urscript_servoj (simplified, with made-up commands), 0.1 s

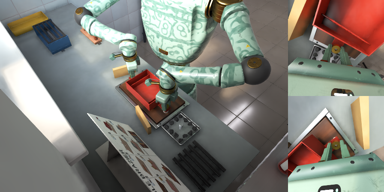R joints 79 25 -98 119 99 -103 166, 345 -62 64, 0 0 -100, -61 -79 0, 26. L joints 88 47 -105 118 99 -88 -166, 401 195 64, 0 0 -100, -100 -7 0, 26. Torso joints 309. Base. Camera 865 490 828, -46 -42 -78, -63 78 -5
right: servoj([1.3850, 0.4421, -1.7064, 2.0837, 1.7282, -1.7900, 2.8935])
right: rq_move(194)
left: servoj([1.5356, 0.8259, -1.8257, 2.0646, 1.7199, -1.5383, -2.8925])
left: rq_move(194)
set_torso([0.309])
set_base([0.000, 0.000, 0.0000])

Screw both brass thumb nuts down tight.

right: servoj([1.3868, 0.4402, -1.7087, 2.0874, 1.7228, -1.7939, 2.9018])
right: rq_move(171)
left: servoj([1.5367, 0.8256, -1.8254, 2.0631, 1.7224, -1.5387, -2.8941])
left: rq_move(171)
set_base([0.000, 0.000, 0.0003])
